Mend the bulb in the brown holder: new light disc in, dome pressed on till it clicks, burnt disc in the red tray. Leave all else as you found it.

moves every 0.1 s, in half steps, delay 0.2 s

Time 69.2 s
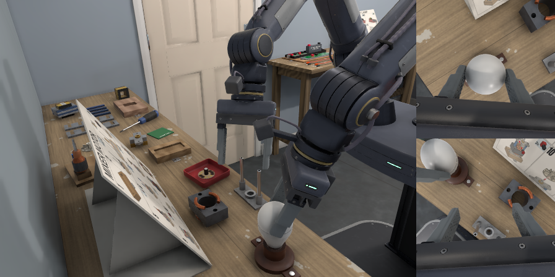C526 R509582382488593465405500532079e561488453 L519592353462592505514501599058e597487370

hold
hold
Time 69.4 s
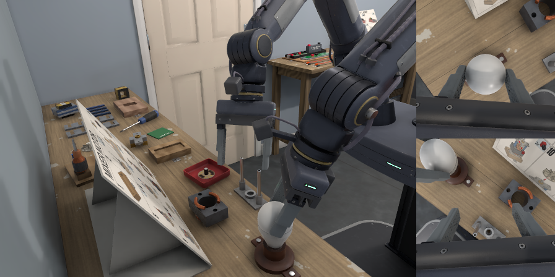C526 R509582382488593466405500532079e561488453 L519592353463593505514500599061e597487370

hold
L504492502
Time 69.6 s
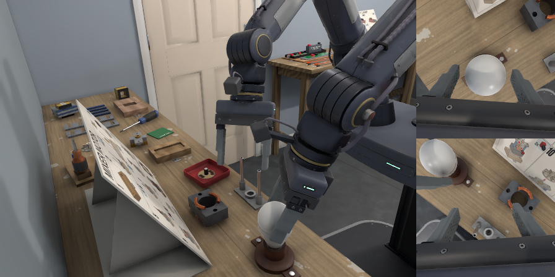C526 R508582382488593466405500532079e562488453 L519593353464593505514500599078e596487371

L508484501
L514468501e524486496
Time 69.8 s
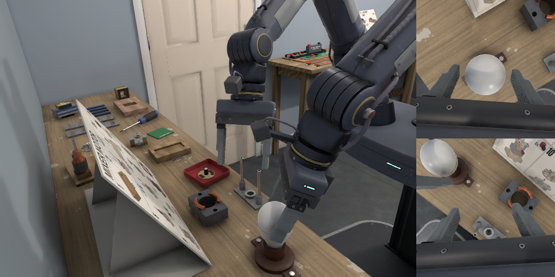C526 R509582382488593465405500532079e562488453 L519592353464593505514500599078e597487371

L522446498
L528432496
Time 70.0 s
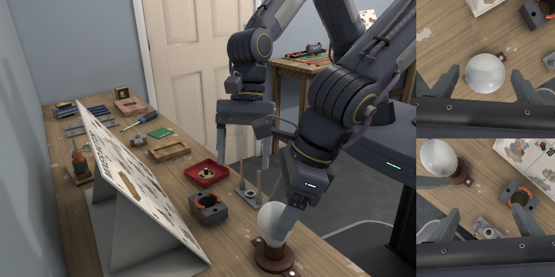C526 R509582382488593466405500532079e562488453 L519591353464593505514500599078e598486371

L532426497
L526438500
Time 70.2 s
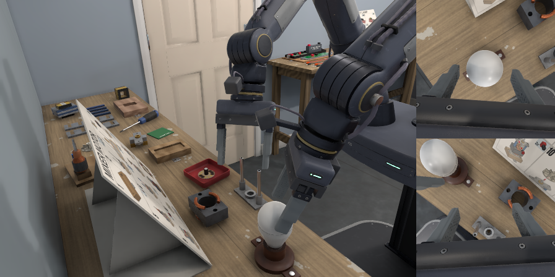C526 R509582382488593466405500532079e562488453 L521586353464593505514500599078e602484371

L518458499
L510478499
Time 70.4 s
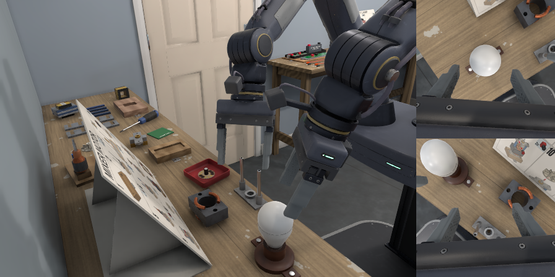C526 R509582382488593466405500532079e562488453 L525578352464593505514500599078e608480371

L504492502
hold
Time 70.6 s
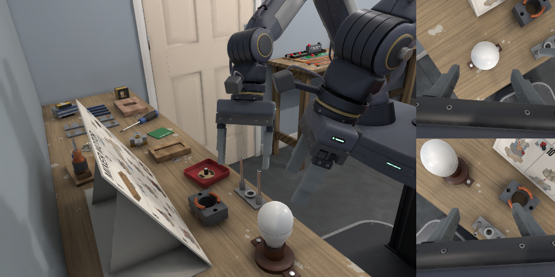C526 R509582382488593466405500532079e562488453 L527573352464593505514500599078e611478372

hold
hold
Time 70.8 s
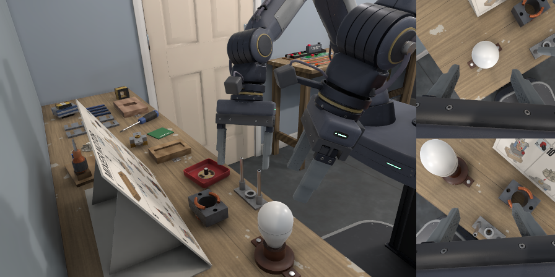C526 R509582382488593466405500532079e562488453 L527572352464593505514500599078e612478372

hold
L502498500
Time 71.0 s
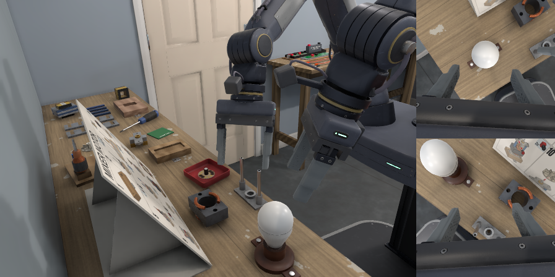C526 R509582382488593466405500532079e562488453 L527572352464593505514500599078e612478372

hold
hold
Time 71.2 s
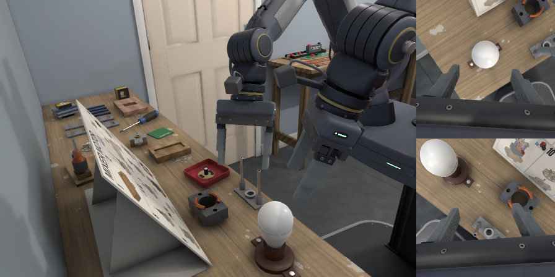C526 R509582382488593466405500532079e562488453 L527572352464593505514500599078e612478372

hold
hold
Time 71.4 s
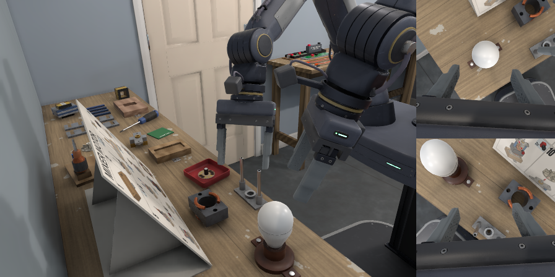C526 R509582382488593466405500532079e562488453 L527572352464593505514500599078e612478372

hold
hold
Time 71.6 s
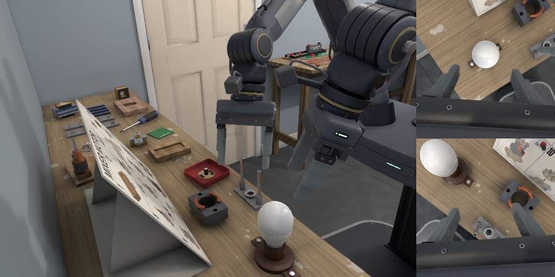C526 R509582382488593466405500532079e562488453 L527572352464593505514500599078e612478372

done
